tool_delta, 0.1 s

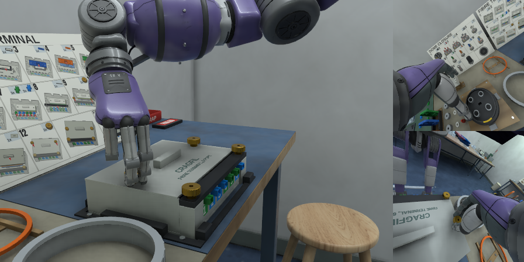R -87 172 443, 1 100 0, 34 0 -94, 15, tips 15 31 124, 24 60 126, 6 62 126, -10 43 56. L -212 -10 151, 0 100 0, 91 0 -42, 96, tips 15 12 123, 21 -106 124, 4 -106 125, -13 -107 122. Base. Camera 245, 0 25 97, 100 1 0

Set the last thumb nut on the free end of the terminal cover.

R499500501501499535485t501514496i499495498m500493497r500500500 L500500500 B500500500
